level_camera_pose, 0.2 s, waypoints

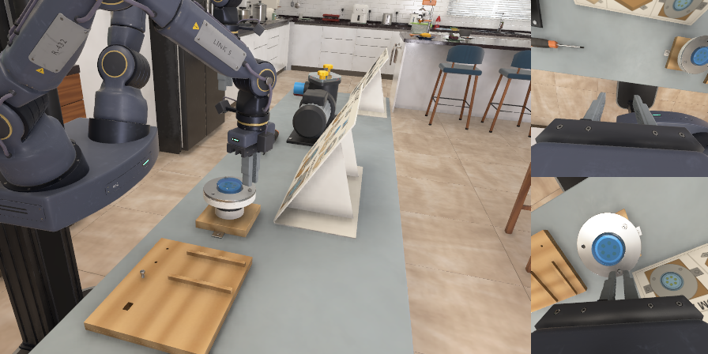R -16 370 762, 0 100 0, 56 0 83, 13. L -98 224 1048, 0 100 0, -21 0 -98, 50. Base. Camera 486, 2 43 90, 100 -5 0
R496592440500600500556500583013 L476556512500600500479500402050 B500500500

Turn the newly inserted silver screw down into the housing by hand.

R496592440500600500509500600013
